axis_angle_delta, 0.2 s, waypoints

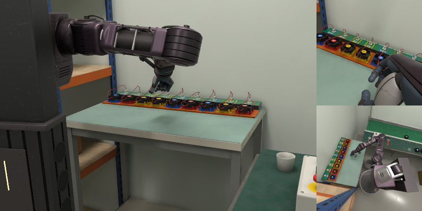R 323 -291 104, 11 47 -87, 97 -23 0, 9, tips 15 24 90, 14 55 92, 6 36 62, -8 34 55, -18 33 50. Base. Camera -884 -584 379, 94 22 -25, 22 -98 -3

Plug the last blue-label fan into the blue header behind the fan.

position: 0.2 0.1 -0.1; gripper: 0.9; thumb: 0.0 0.0 0.0; index: 0.0 0.0 0.0; middle: -0.1 0.0 0.0; little: 0.1 0.0 0.0
base: 0.0 0.0 0.0
